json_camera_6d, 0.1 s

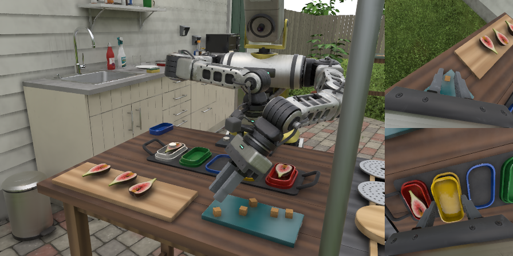R 170 76 885, 0 95 31, -88 -14 45, 57. L 55 135 660, -62 78 12, -21 -30 93, 26. Base. Camera 407, 0 -95 -31
{"right": {"position": [0.170, 0.076, 0.885], "rotation": [-0.473, 0.276, -0.837, -0.881, -0.145, 0.450], "gripper": 0.057}, "left": {"position": [0.055, 0.135, 0.660], "rotation": [-0.760, -0.549, -0.348, -0.206, -0.304, 0.930], "gripper": 0.026}, "base": [0.000, 0.000, 0.000]}

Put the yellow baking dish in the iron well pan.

{"right": {"position": [0.169, 0.078, 0.886], "rotation": [-0.472, 0.276, -0.837, -0.882, -0.146, 0.449], "gripper": 0.053}, "left": {"position": [0.055, 0.139, 0.662], "rotation": [-0.760, -0.548, -0.351, -0.210, -0.304, 0.929], "gripper": 0.026}, "base": [0.000, 0.000, 0.000]}
